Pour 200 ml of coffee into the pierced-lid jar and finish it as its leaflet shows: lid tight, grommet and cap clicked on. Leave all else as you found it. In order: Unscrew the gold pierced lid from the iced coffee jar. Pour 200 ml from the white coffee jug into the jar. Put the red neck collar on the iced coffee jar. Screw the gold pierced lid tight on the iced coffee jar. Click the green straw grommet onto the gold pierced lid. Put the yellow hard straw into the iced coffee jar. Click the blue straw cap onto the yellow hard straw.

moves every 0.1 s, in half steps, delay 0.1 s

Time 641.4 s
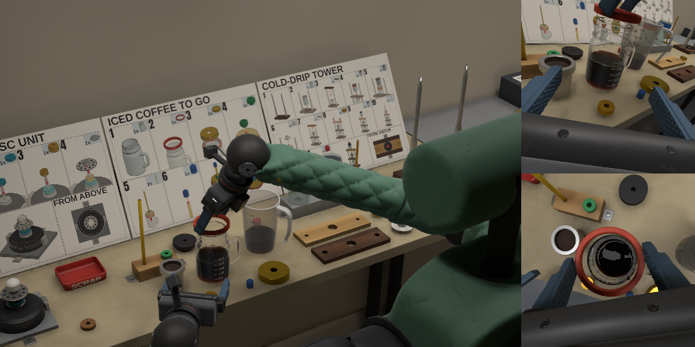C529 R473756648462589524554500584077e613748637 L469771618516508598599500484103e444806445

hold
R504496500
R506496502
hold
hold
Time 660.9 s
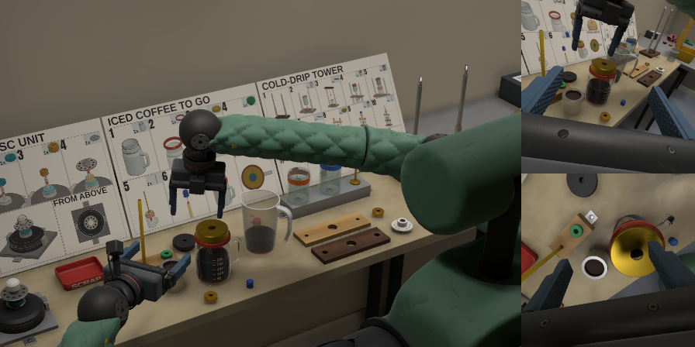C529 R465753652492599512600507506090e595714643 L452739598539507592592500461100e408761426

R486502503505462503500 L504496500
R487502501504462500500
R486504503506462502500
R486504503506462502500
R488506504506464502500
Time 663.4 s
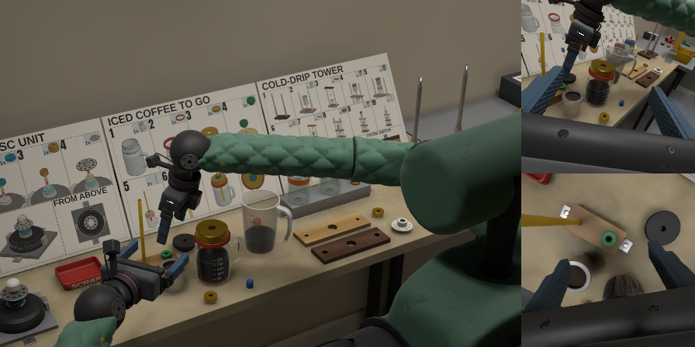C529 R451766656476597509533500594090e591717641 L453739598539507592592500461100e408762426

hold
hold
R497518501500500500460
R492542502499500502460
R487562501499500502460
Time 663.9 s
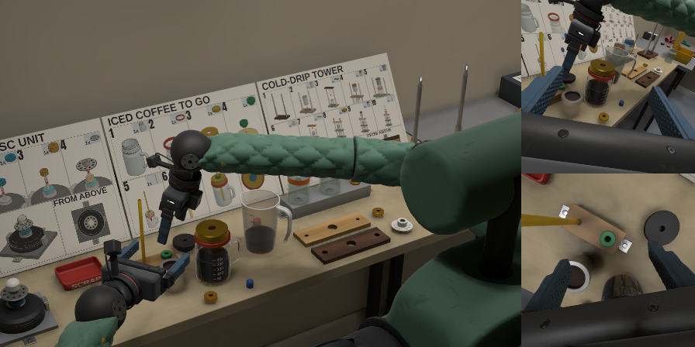C529 R450769656476597509533500594090e590719641 L453739598539507592592500461100e408762426

R486568503500500500461
R487556501
R492536502
R497516501
hold
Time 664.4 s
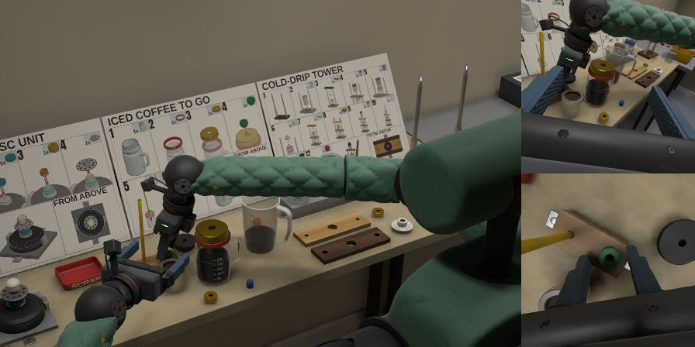C529 R447783657476597508533500594042e587725638 L453739598539507592592500461100e408762426

hold
hold
hold
hold
R503498499500500500460
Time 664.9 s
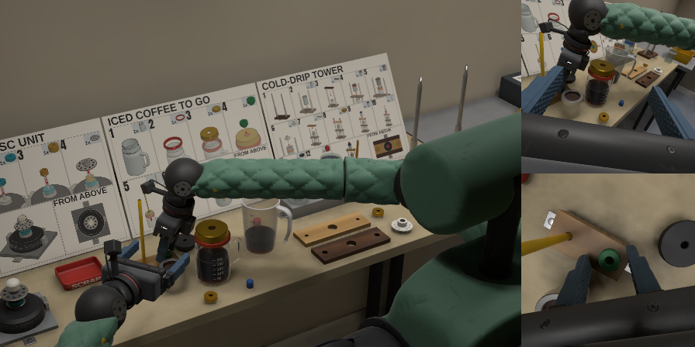C529 R447783657476597508533500594042e587725638 L453739598539507592592500461100e408762426

R503496499500500500460
R504496498500500500460
R504496498500500500468
hold
hold
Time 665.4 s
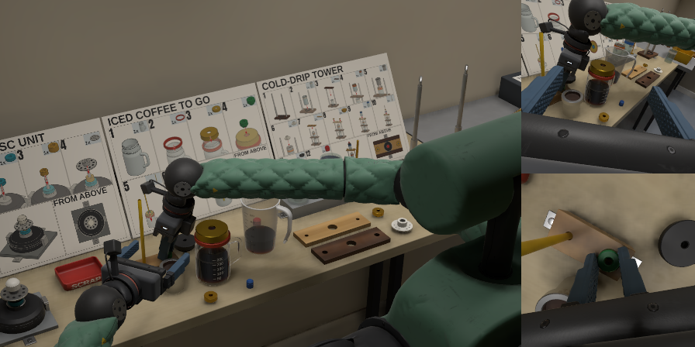C529 R447783657476597508533500594025e587725638 L453739598539507592592500461100e408762426

hold
hold
R503470499
R507440497
R521414492
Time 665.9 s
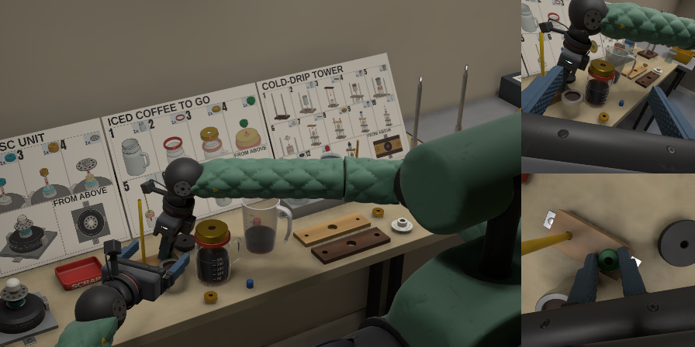C529 R447780657476597508533500594025e587723639 L453740598539507592592499461100e408762426

R538404489
R546398487
R552406486
R560430484
R567456481
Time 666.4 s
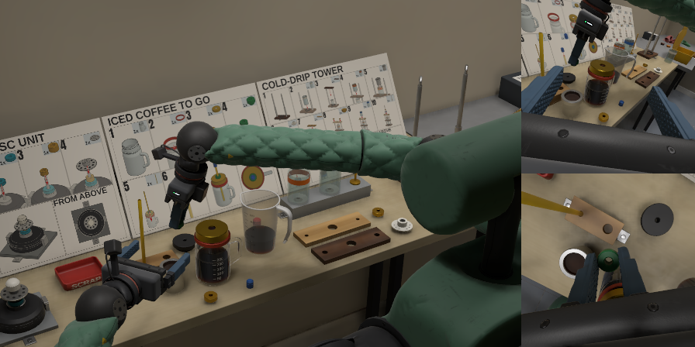C529 R457756654476597509533500594025e599713644 L453739598539507592592500461100e408762426

R565482480
R558496483
R550510485
R541514488
R524510492
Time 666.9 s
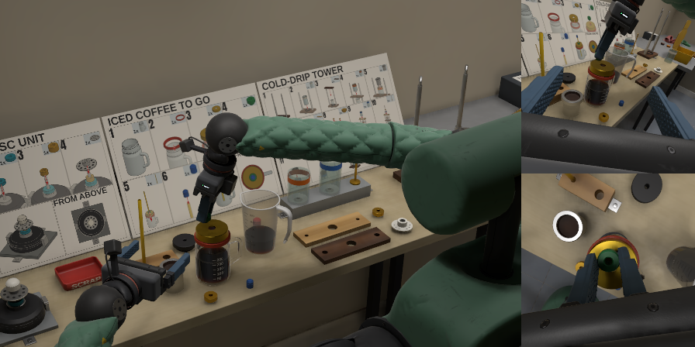C529 R472754649476597508533500594025e613713646 L453739598539507592592500461100e408762426

hold
hold
R503498499
hold
R503498499
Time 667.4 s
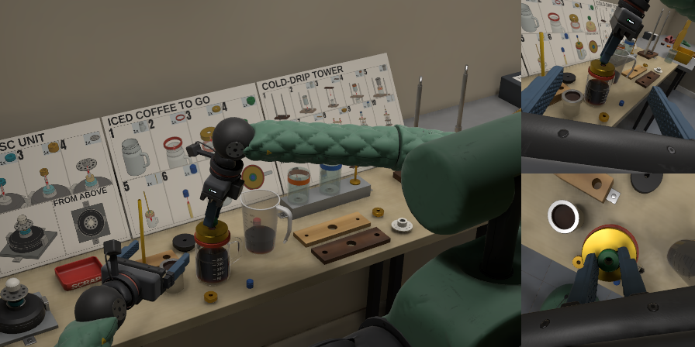C529 R474755649476597508533500594025e613714646 L453739598539507592592499461100e408762426

R501498498
R501500498
R501500498
R501502498
R503506499
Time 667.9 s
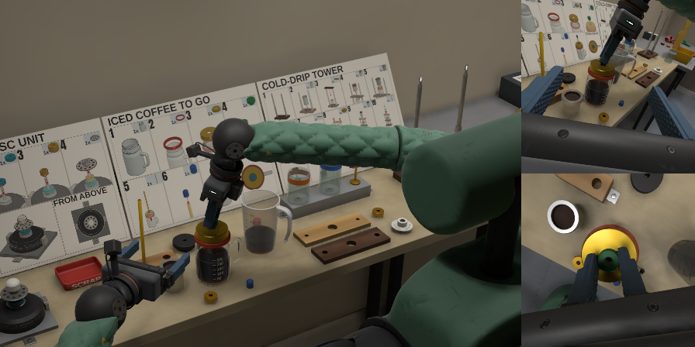C529 R473756649476597508533500594025e613714646 L453739598539507592592500461100e408762426

R503512499
R503516499
R503518499
R503526499
R503528499
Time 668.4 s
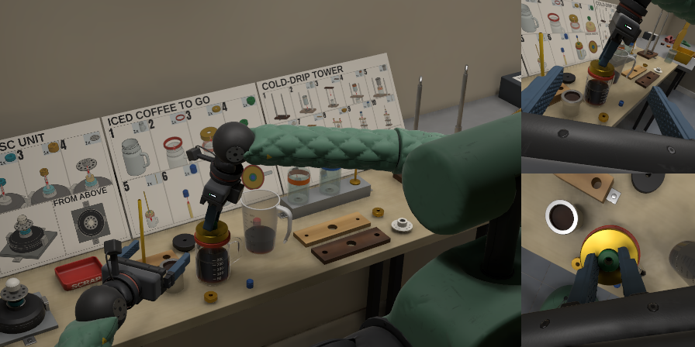C529 R473758649475596509533500594025e613715646 L453739597539507592592500461100e408762426

R502524501
R502514501
R503504499
R503496499
R503490499
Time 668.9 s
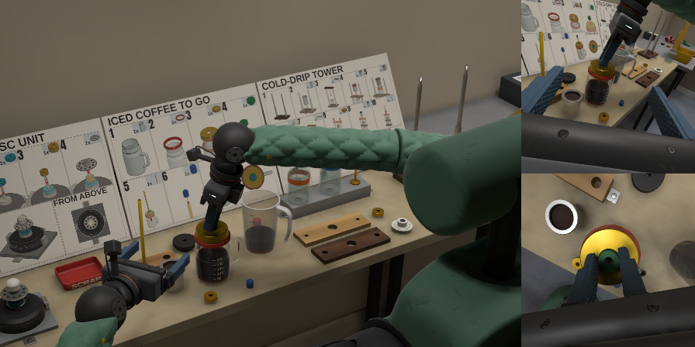C529 R473758649476597508533500594025e613715646 L453740598539507592592499461100e408762427

R503488499
hold
hold
hold
R504498498
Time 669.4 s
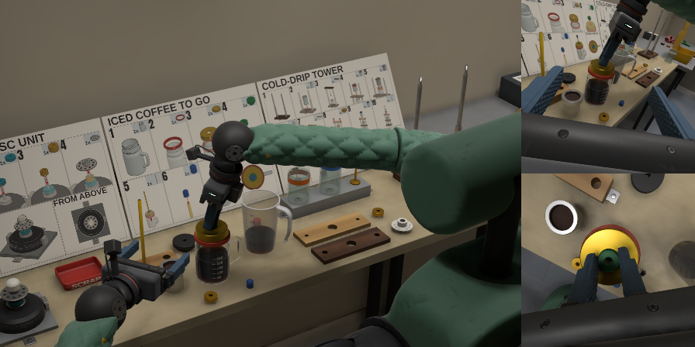C529 R473757649476597508533500594025e613715646 L453739598539507592592500461100e408762426

R503504499
R503504499
R503500499
hold
hold
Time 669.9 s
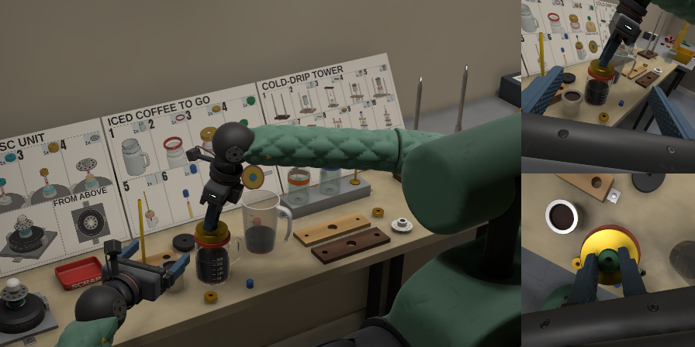C529 R473758648476597508533500594025e613715646 L453739598539507592592500461100e408762426

R503500499500500500517
hold
hold
hold
hold
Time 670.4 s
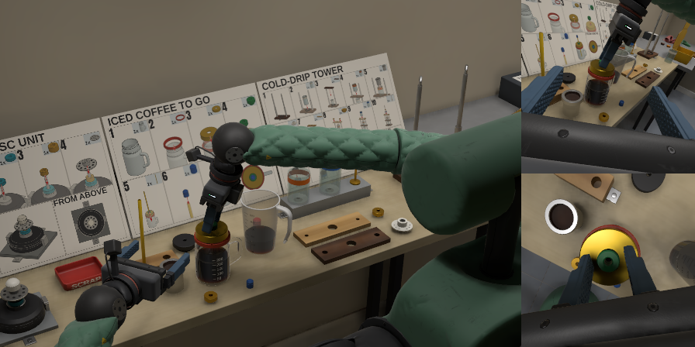C529 R473758649476597508533500594042e613715646 L453739598539507592592500461100e408762426

R503496499
hold
hold
R498484499
R492458497500502500500
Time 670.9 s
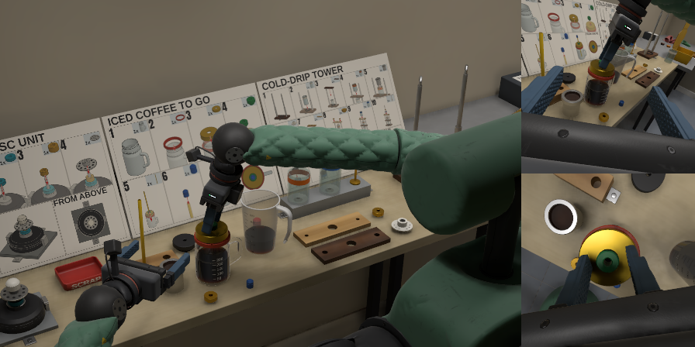C529 R473758649476597508533500594042e613715646 L453739598539507592592500461100e408762426

R470446495500504500500
R434454491500506500500
R408466491502508501500
R401472491502508501500
R410476492502508501500
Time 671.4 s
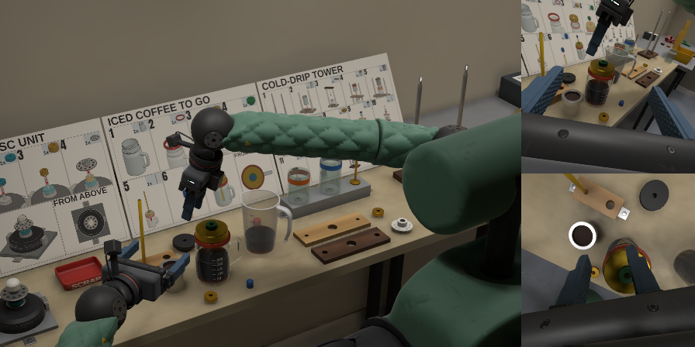C529 R458748647476597510537500593042e594709643 L453739598539507592592500461100e408762426

R431480494
R458484495501504503500
R483490496
hold
hold
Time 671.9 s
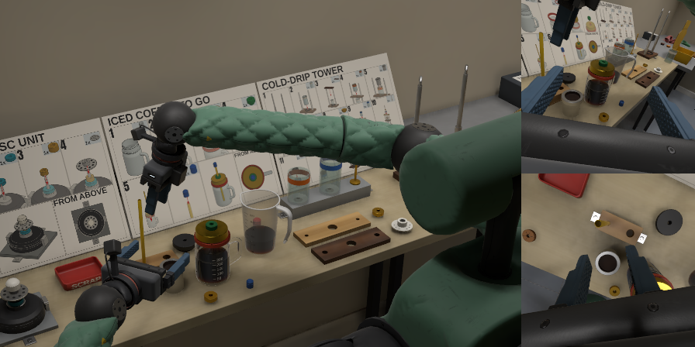C529 R444745646476597511541500591042e584707640 L453739598539507592592500461100e408762427

hold
hold
R491508504500500500488
R477520509
R468532513
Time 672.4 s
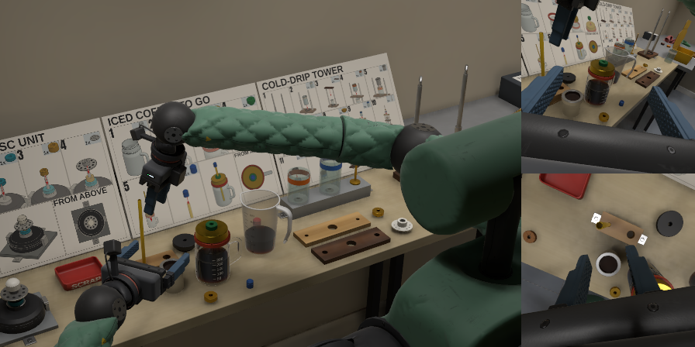C529 R443746647476597511541500591033e581708639 L453739598539507592592500461100e408762426

R466534516
R470524514500500500500
R477510509
R491502504
hold
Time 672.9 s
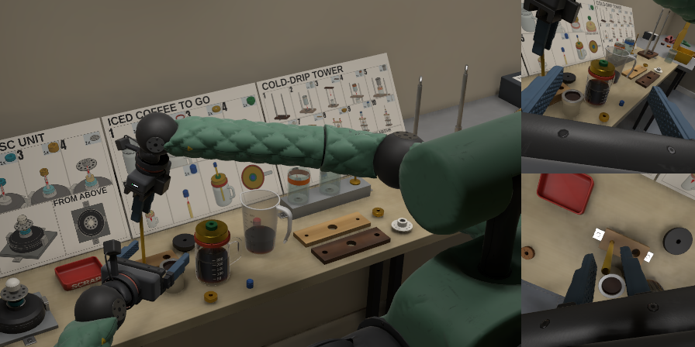C529 R434753650477597510541500591030e574710636 L453739598539507592592500461100e408762426

R504496500
hold
R503496499500500500477
hold
hold
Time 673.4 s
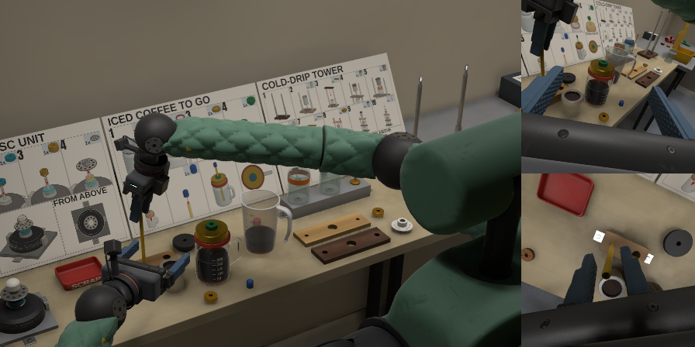C529 R434753650477597510541500591021e574710636 L453739598539507592592500461100e408762426

R503496499
hold
hold
R503470499500500500497
R503444499
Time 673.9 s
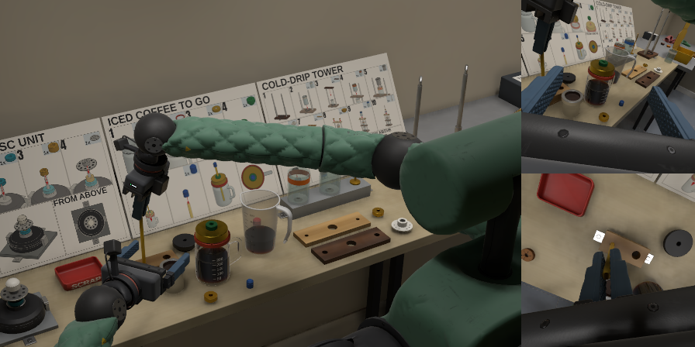C529 R434753651477597510541500591007e574709636 L453739598539507592592500461100e408762426

R508424498
R519420496
R540414497
R559410497
R570414497500500500500
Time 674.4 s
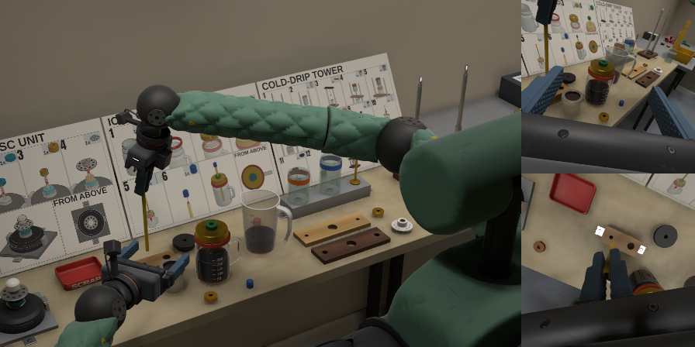C529 R440733650477597511541500591007e580699639 L453739598539507592592500461100e408762426

R573414497
R571432496
R571446496
R569470496
R563484498
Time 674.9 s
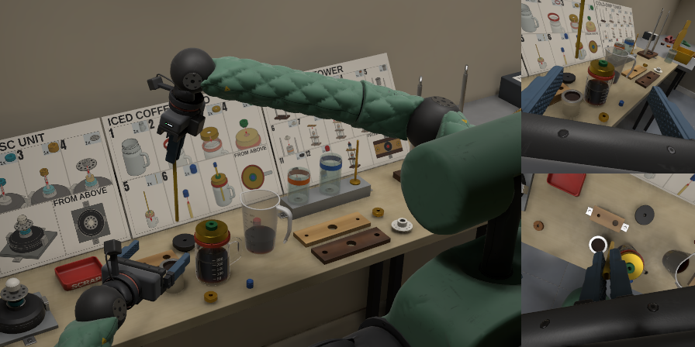C529 R458716649476597511541500591007e596693644 L453739598539507592592500461100e408762426

R556494498
R552500497
R547506497
R537510498
R523506498
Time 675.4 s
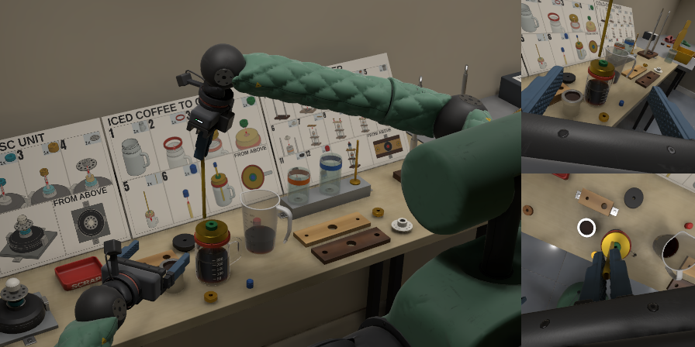C529 R471716649477597511541500591007e607694647 L453739598539507592592500461100e408762426

R511502498
hold
hold
R503500499
R504504498
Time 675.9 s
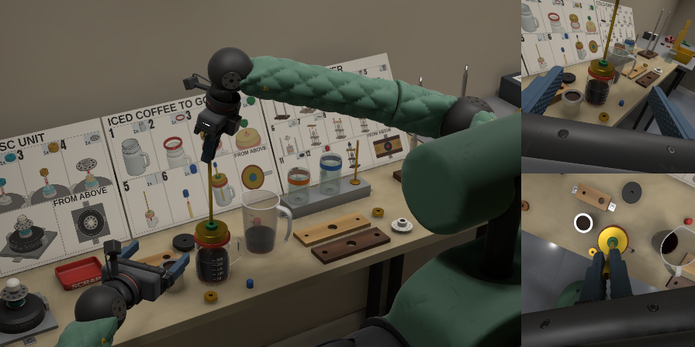C529 R473717649477597511541500591007e608695647 L453739598539507592592500461100e408762426

R504512498
R503514499
R503510499
hold
hold
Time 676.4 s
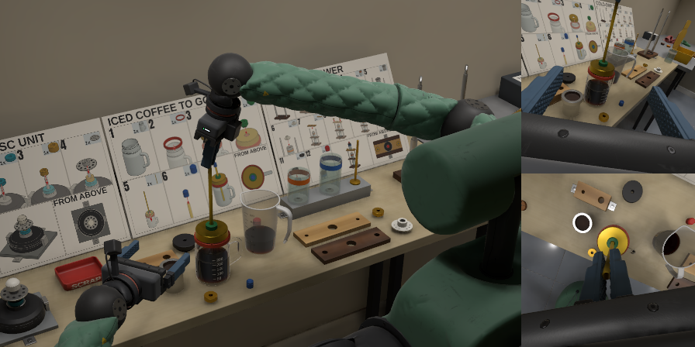C529 R473720649477597511541500591007e609697647 L453739598539507592592500461100e408762426

hold
R503520499
R503544499
R503564499
R504568500
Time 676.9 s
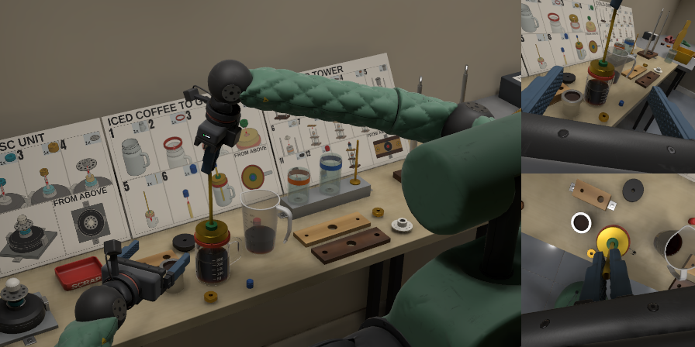C529 R473726649477597511541500591007e609701647 L453739598539507592592500461100e408762426

R504574500
R503572499
R503568499
R504564498
R503546499
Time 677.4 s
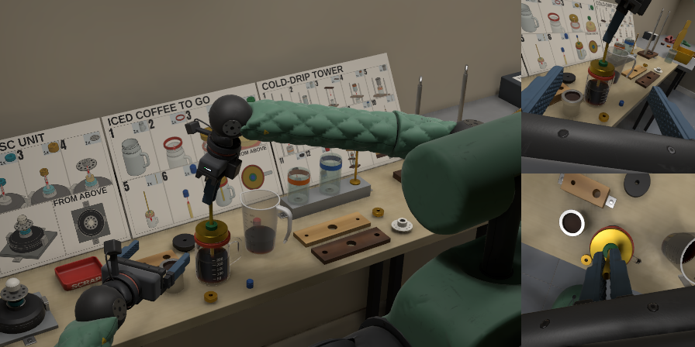C529 R473746649477597510541500591007e611711647 L453739598539507592592500461100e408762426

R503530499
R501512498
hold
hold
hold
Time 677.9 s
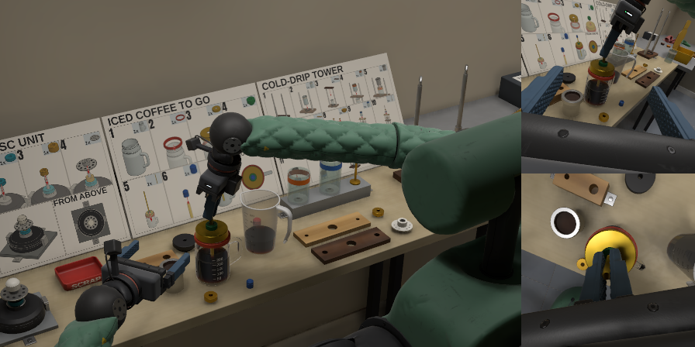C529 R473752649477597511541500591007e611713646 L453739598539507592592500461100e408762426

R503498499500500500531
hold
hold
hold
hold
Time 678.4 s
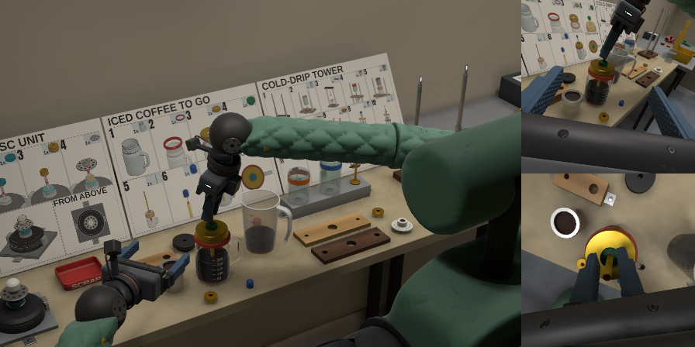C529 R473752649477597510541500591038e611713646 L453739598539507592592500461100e408762426

hold
hold
hold
R513494494
R536492485502500501500
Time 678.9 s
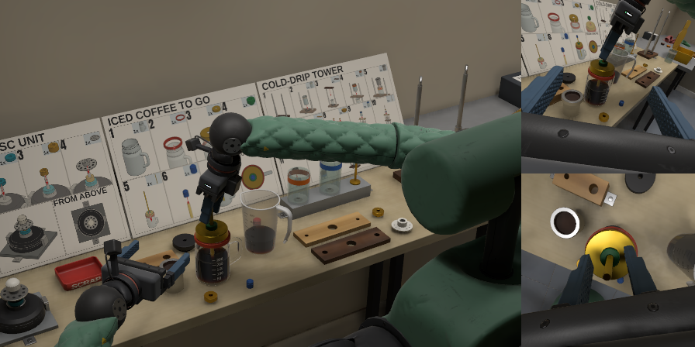C529 R473752649477597511541500591038e612713646 L453739598539507592592500461100e408762426

R554502478503502507500
R565526473504506512500
R566548471506508516500e575538498
R560560472508508517500
R558564473507508514500
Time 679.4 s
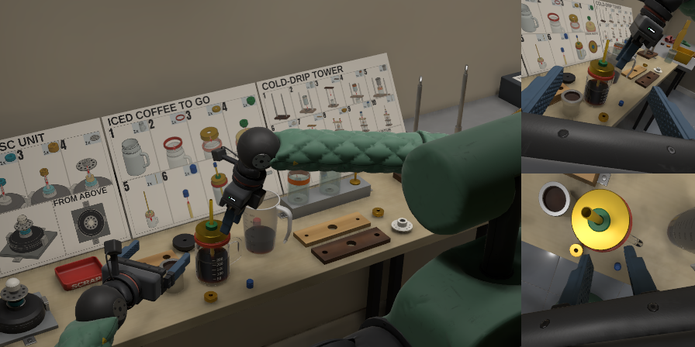C529 R487758642469594516545500589038e631719646 L453739598539507592592500461100e408762426

R559566471505506510500
R552556474504504509500
R543546480
R527528487501502503500
hold
